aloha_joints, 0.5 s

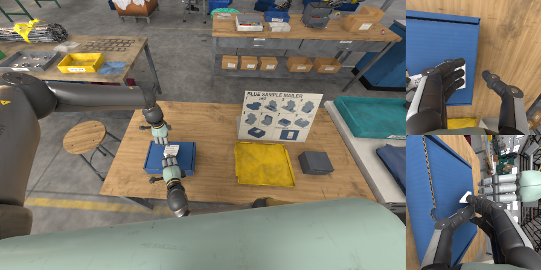R joints 14 3 -92 83 71 -30 24, 453 131 907, 92 23 -32, 35 -7 94, 0, tips 0 -6 144, 23 -3 144, 0 6 147, -23 -3 143. L joints 90 23 -123 85 -54 -2 -36, 577 152 909, 10 -1 -100, 98 -15 10, 33, tips 0 26 145, 23 -24 147, 0 -25 147, -23 -24 147. Torso joints 870. Base. Head -6 56. Camera 126 -7 1585, 55 -6 -83, -10 -99 0
[1.576, 0.400, -2.144, 1.478, -0.947, -0.031, -0.626, 0.26, 0.000, 0.026, 0.145, 0.023, -0.024, 0.147, 0.000, -0.025, 0.147, -0.023, -0.024, 0.147, 0.251, 0.051, -1.610, 1.453, 1.236, -0.517, 0.412, 0.00, 0.000, -0.006, 0.144, 0.023, -0.003, 0.144, 0.000, 0.006, 0.147, -0.023, -0.003, 0.143, 0.870, 0.000, 0.000, 0.000, -0.105, 0.976]

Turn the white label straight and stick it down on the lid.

[1.525, 0.330, -2.130, 1.455, -0.944, -0.070, -0.577, 0.26, 0.000, 0.025, 0.145, 0.023, -0.025, 0.147, 0.000, -0.024, 0.147, -0.023, -0.024, 0.147, 0.246, 0.046, -1.608, 1.434, 1.231, -0.509, 0.425, 0.00, 0.000, 0.001, 0.141, 0.023, -0.004, 0.143, 0.000, -0.010, 0.139, -0.023, -0.002, 0.144, 0.870, 0.000, 0.000, 0.000, -0.103, 0.976]
